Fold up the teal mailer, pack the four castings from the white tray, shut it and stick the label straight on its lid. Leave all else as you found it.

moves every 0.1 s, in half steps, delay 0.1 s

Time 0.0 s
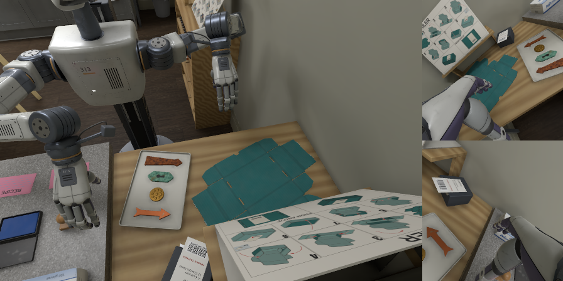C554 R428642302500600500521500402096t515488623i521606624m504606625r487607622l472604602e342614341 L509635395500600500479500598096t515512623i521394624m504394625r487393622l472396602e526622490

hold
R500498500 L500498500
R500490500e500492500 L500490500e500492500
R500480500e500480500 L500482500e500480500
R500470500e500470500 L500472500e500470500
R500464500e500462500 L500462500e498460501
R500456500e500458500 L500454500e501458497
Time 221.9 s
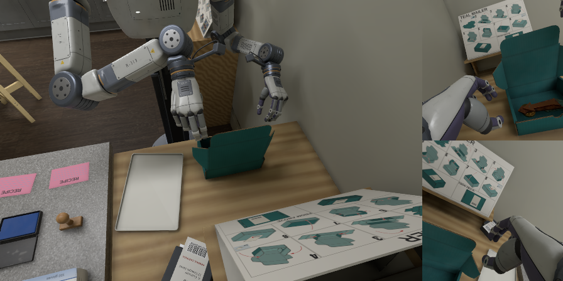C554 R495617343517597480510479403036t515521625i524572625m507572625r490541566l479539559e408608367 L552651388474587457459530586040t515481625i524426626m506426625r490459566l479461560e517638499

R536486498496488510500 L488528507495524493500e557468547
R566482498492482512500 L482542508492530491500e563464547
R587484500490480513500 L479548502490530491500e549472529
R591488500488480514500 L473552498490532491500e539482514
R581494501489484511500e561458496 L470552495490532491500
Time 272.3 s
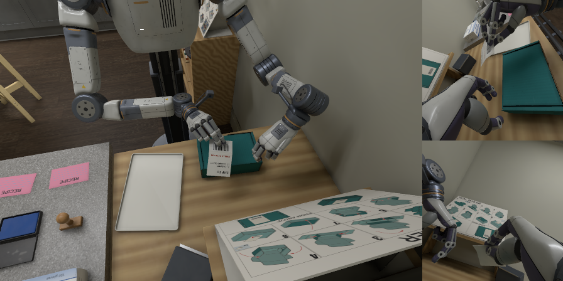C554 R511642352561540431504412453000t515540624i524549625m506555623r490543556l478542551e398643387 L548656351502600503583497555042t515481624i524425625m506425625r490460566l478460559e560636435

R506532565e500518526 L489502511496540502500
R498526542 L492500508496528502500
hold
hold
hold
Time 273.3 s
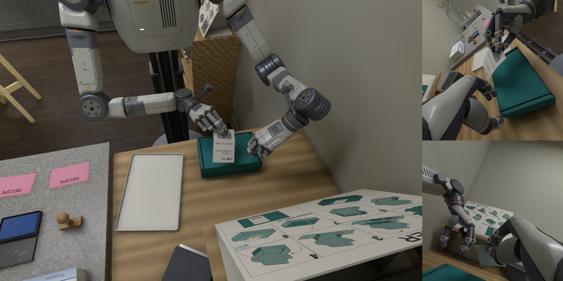C554 R513647365565539435507412453000t515540624i524549625m506555623r490543556l478542551e398646392 L546656353500600500595500532042t515481624i524425625m506425625r490460566l478460559e561635433

R498508501520504476500
R498508501520504476500
R498508501518504477500
R500504500513502484500t504508498
R500502500
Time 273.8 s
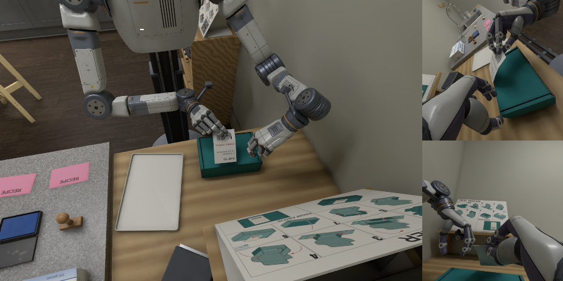C554 R513648365571536439489421440000t515540624i524549625m506555623r490543556l478542551e400649398 L546656353500600500595500532042t515481624i524425625m506425625r490460566l478460559e561635433

hold
hold
hold
R499510503500500504500e500496496 L494502501
R499518507499500507500 L487502499
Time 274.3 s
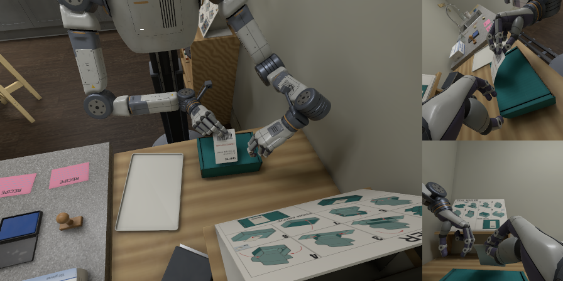C554 R513649365572535440484424437000t515540624i524550626m506555623r490543556l478542551e400650398 L546656353500600500595500532042t515481624i524425625m506425625r490460566l478460559e561635433

R499524507 L480502500
R499524507 L480500500
R499524509 L482500499
R500524511 L482500499
R498522512 L482502499
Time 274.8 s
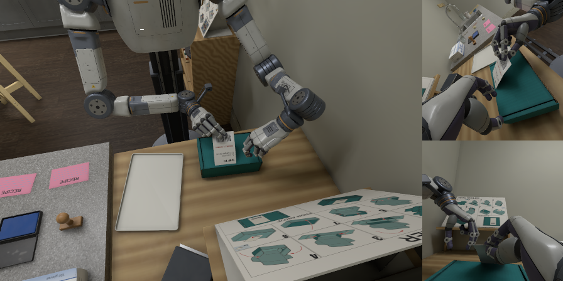C554 R513654367571537440487423437000t515540624i524550626m506555623r490543556l478542551e400650399 L542656353500600500595500532042t515481624i524425625m506425625r490460566l478460559e559636433

R498524512 L482502499
R497524512 L482502499
R499524513 L476502499
R498522512 L455502497
R498522512 L433504491
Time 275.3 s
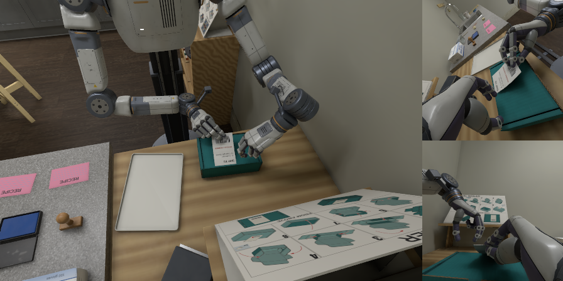C554 R512660370571537440487423437000t515540624i524550626m506555623r490543556l478542551e400651402 L537657353500600500595500532042t515481624i524425625m506425625r490460566l478460559e558637433

L417506489
R499508503 L415508488
L427514492e462520488
L446524495
L470530500
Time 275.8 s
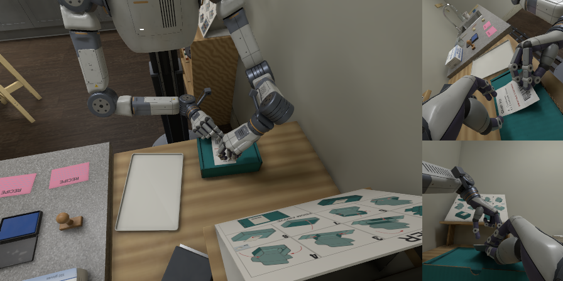C554 R512663371571537440487423437000t515540624i524550626m506555623r490543556l478542551e401652403 L520658351501600500595499532042t515481624i524425625m506425625r490460566l478460559e550641430

L488530503
L500528504
L499526503
L501524502
Rt502508498 L500522500
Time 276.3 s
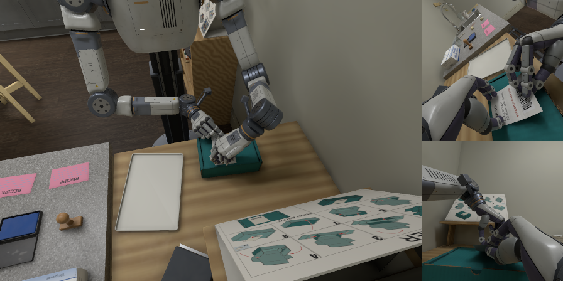C554 R512663371571537440487423437000t515540624i524550626m506555623r490543556l478542551e400652403 L516665351500600500595500532042t515481624i524425625m506425625r490460566l478460559e547643432

L500524500
L500530500
Rt503510496m500496498 L503530501
Rt503512495i499495498m500495498 Lm500498501
Ri499494498 Li500498501
